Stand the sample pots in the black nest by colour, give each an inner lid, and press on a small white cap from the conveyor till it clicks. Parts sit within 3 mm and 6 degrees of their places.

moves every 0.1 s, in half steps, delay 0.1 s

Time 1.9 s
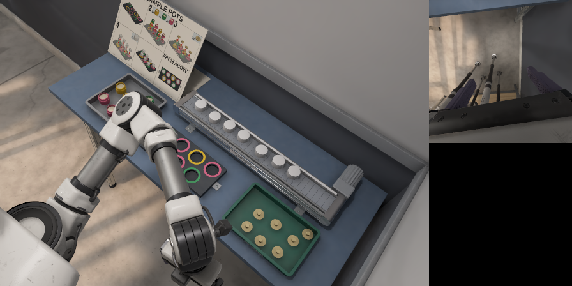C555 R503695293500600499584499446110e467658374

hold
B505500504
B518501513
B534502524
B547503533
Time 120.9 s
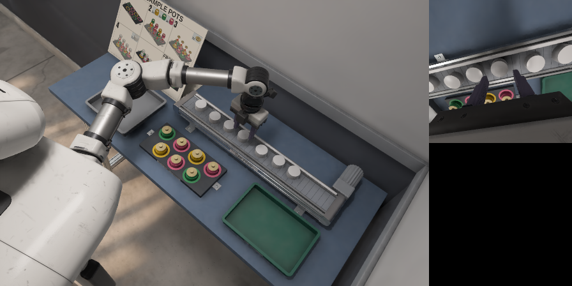C555 R543725417500600500576500435053e452678422

R503504503
hold
hold
R498516501
R498532501
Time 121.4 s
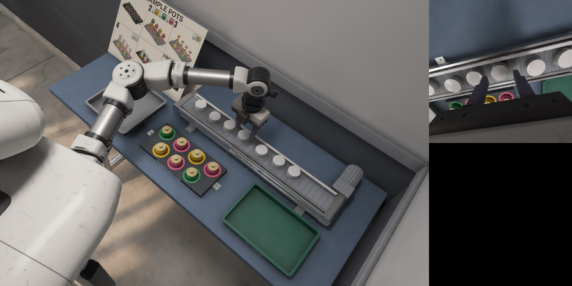C555 R544726418500600500576500435053e454679422

R498532501
R500522500
R500510500
hold
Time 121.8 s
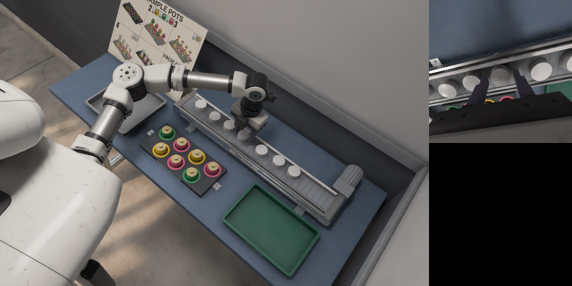C555 R543732418500600500576500435053e453681422

R500500500
R500500500500500500460
R500500500500500500460
R500500500500500500460
hold
R500500500500500500460
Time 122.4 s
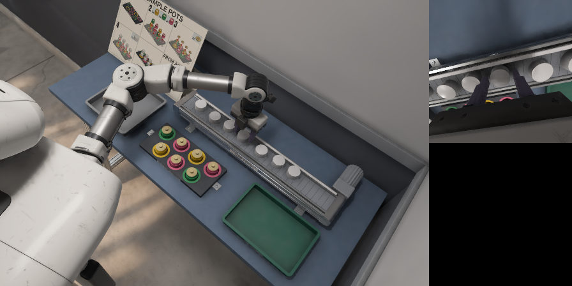C555 R543732418500600500576500435051e453682422

R500500500500500500490
R500500500500500500490
R500500500500500500490
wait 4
R500488500
R497476499
R477464492
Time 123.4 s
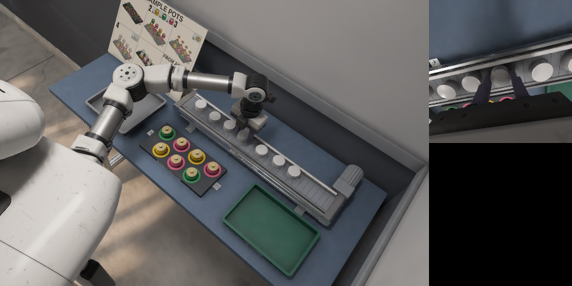C555 R543731418500600500576500435040e453681422

R453462484
R425472474
R404486465
R395496463
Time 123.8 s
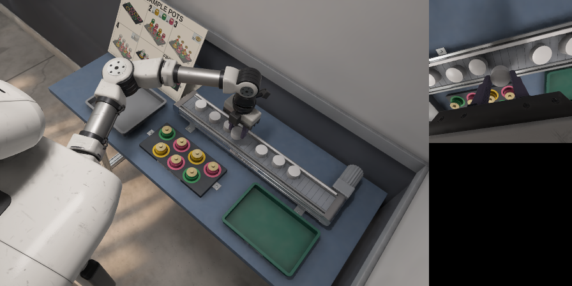C555 R535724415501600501576500435040e445677424

R395498463
R395500463
R394502461
R396506460
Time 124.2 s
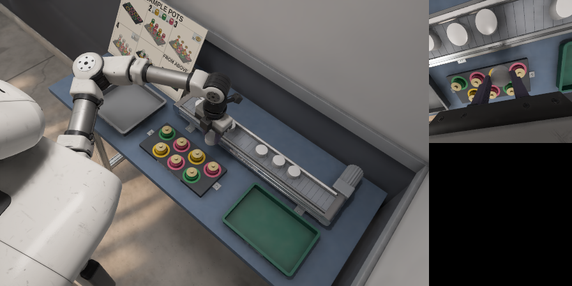C555 R512724407501600501576500435040e424677425

R399514463
R414530468
R436544476
R464544486
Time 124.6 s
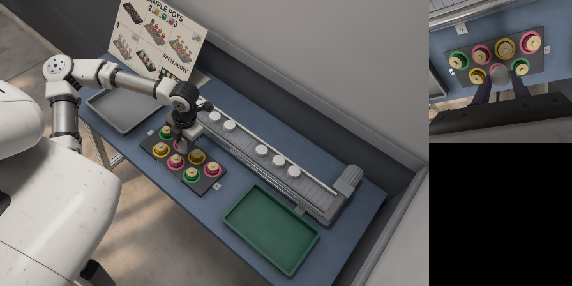C555 R492727399500600501576500435040e405679423

R487532494
R497516499
hold
hold
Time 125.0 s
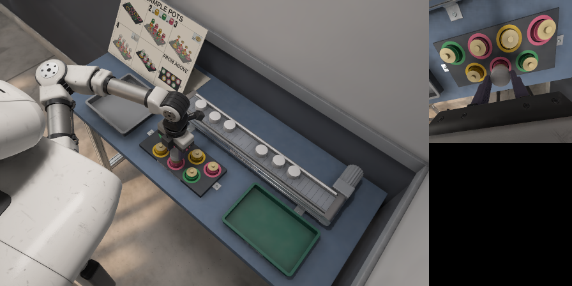C555 R487734398500600500576500435040e400683423

hold
R500518500
R500532500
R500532500
